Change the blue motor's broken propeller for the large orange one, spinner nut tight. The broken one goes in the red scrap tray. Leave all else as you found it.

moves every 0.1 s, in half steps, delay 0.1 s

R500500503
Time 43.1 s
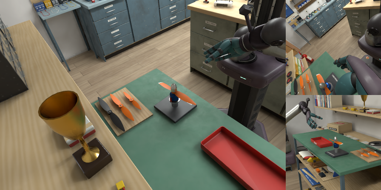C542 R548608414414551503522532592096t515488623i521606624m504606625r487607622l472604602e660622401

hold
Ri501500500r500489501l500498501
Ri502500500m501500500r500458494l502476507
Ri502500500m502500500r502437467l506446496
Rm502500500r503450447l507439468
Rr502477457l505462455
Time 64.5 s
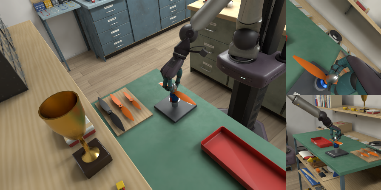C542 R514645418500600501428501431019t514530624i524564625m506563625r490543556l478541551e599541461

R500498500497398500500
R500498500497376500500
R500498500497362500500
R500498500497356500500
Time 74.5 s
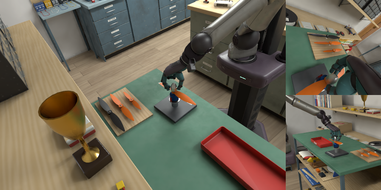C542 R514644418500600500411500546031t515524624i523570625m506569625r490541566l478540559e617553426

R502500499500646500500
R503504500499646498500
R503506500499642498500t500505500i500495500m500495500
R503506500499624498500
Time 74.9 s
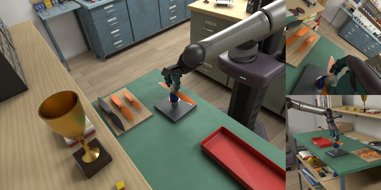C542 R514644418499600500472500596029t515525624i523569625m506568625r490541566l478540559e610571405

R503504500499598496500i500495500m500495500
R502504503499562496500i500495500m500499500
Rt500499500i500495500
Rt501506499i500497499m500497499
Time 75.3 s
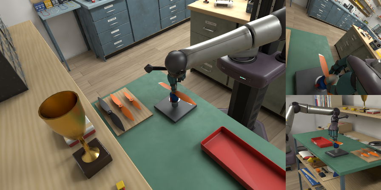C542 R514644418499600501514499599023t515527625i524564626m506565626r490541566l478540559e601578401

R501502502t502513497i499496498m500494498r500500497l501500498
Rt501511497i499497498m500495498
Rt501511497i499495498r500500497l501500497
R500500503500488500500t501512497m500495498r500500497
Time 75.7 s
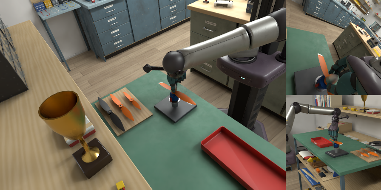C542 R514645418500600500516500599021t515529624i524564625m506564625r490541563l479540557e599578400

R500500503500466500500t502512497i499494499l500500498
R502500503498434501500r500500497l500500498
R501500504498400501500l500500498
R500500503500376500500t501513496r500501497l500501498
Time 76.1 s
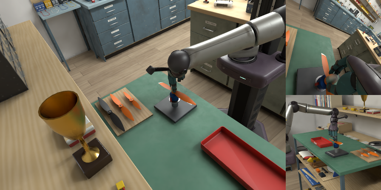C542 R514645418500600500494500600020t515529624i524564625m506564625r490540560l479540555e603576402

R500500503500362500500i499494498m500495498l500501498
R500500503500356500500t501515496i499493498m500494498r500501498l500501498
R500500503501354502500t501517495i499492498r500501498l500501498
R501500502500358503500i499493498
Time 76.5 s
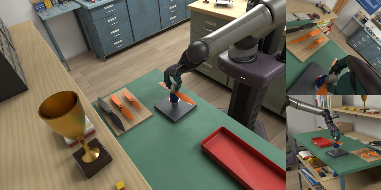C542 R514644418501600500420501560020t516528624i524563625m506563625r490542557l478541552e617557420

R501500502500366503500r499501499
R501502502498378501500r499501499
R501500502498398501500
R501500502498418501500e450468612
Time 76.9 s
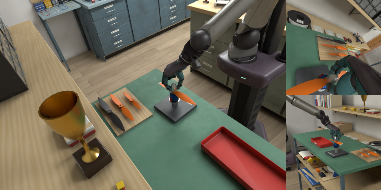C542 R514645418501600500400501493020t516529624i524564625m506563625r490543556l478542551e609543447

R501500502500432503500
R500500503498438501500
R500500503498440501500
R500500503498440501500
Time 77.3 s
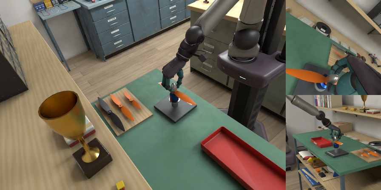C542 R514645418500600501408501461020t516529624i524564625m506563625r490543556l478542551e604541458

R500500503500438500500e469500522
R500500503499436498500
R498500501497432500500
R498500501496414498500t499515495i498491497
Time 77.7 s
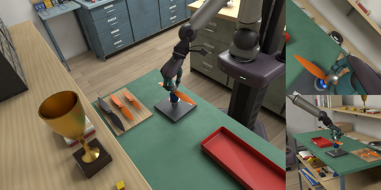C542 R514644418500600501431501428020t516530624i524565625m506564625r490543556l478542551e598540463

R500500500496392498500
R500500500496372498500
R498498501496362498500e393534469
R498498501498356497500
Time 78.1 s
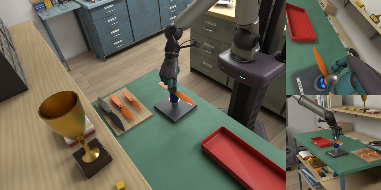C542 R514644418499600501489501401020t515529624i523564625m506563625r490543556l478542551e586543460

R498498501498354497500
R498500501498354497500
R500500503499356496500t500515496i499493498m500495498
R500498503500372497500t500507498i500497499m500498499
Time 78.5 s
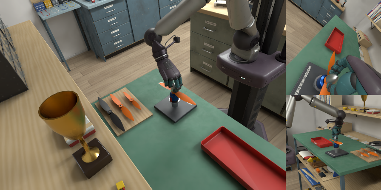C542 R514644418499600500557501418020t515529624i523564625m506563625r490543556l478542551e573549457

R500498503500394497500t500499500i500501500m500501500e446542466
R501498502500444497500t500497500i500502500m500502500
R501500502500500497500t499496500i500503500m500504500
R501500504500558497500m500503500
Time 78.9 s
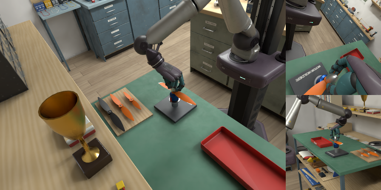C542 R514644417499600500590500457024t516527624i524566625m506565625r490543556l478542551e563555452

R501498504500602500500m500503500r500500501l500500501
R500498503500628500500i500501500m500502500r500500503l500499504
R501498502500640500500t500499500i500501500r500499503l500499503
R501498502499646498500m500501500r500498506l501498505
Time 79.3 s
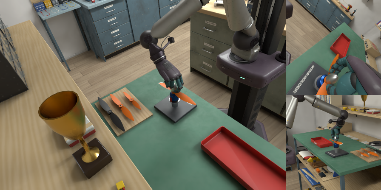C542 R514645418500600501547501412029t515525624i524569625m506569625r490542559l478541554e572549457

R501498502497648500500i500501500r500499504l500500503
R501498502498648501500r500500504l500500503
R502498503498646501500r500500502l500500502
R502496503498628501500r500500502
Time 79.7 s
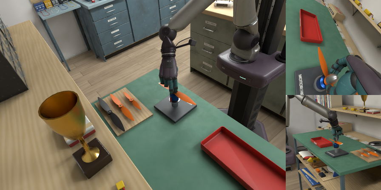C542 R514645418501600501467501406031t515524624i524570625m506569625r490541563l478540558e589542462

R502496503498602501500r500500502
R500496503500582503500r500500502l501500501
R500498500500570503500
R500498500500564503500r500499501
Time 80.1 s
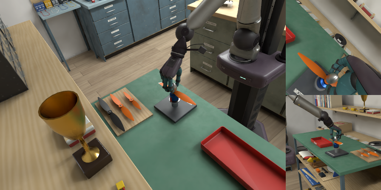C542 R514645418501600501424501435031t515524624i524570625m506569625r490541566l478540559e599540463

R502498499498562501500l500499501e534500472
R500498500498560501500
R500498500500562500500
R499498498501562502500e535510440
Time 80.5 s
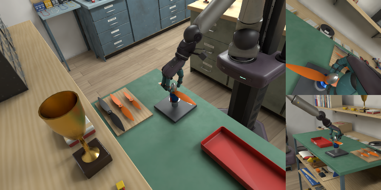C542 R514645418501600500406501465031t515524624i524570625m506569625r490540566l478539560e604540458

R499498498501568502500
R498498501501586502500
R498496501500606503500
R498494501500624503500
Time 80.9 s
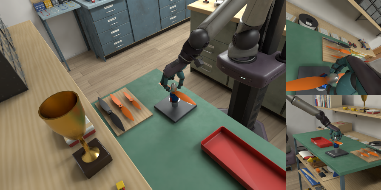C542 R514645418501600500400501509031t515524624i524570625m506569625r490540566l478539560e611545442

R500494500500634503500
R502496499501642502500
R503500500500644500500
R503502500500646500500
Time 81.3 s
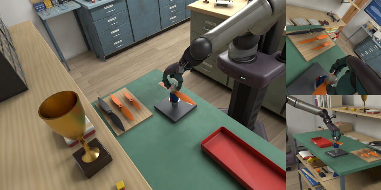C542 R514644418499600500427500569031t515524624i524570625m506569625r490540566l478539560e616555422

R503504500499644498500t500503500i500496500m500496500
R503504500499626496500
R501506502499602496500t500504500i500496500m500496500
R501504502499566496500i500496500m500496500
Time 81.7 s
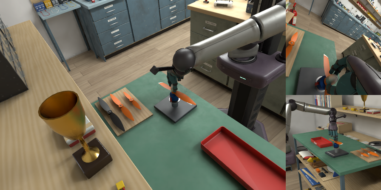C542 R514644418498600501502499600025t515526624i524566625m506566625r490540566l478539560e603574403

Rt500498500i500496500m500496500
Ri500496500m500501500
Rt500500501i499500500m500499500
Rt501507499i499498499m500497499r500500499l501500499
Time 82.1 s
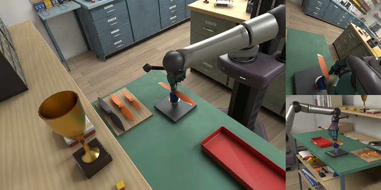C542 R514644418500600501517499599024t515525624i524563625m506565625r490540566l478539560e598576402

Rt501514497i499495498m500493498r500500497l501500497
Rt501514496i499493498m500493497
R501500502498498501500t501510498i499495499r500500497l501500497
R501500502498480501500r500500497l501501497
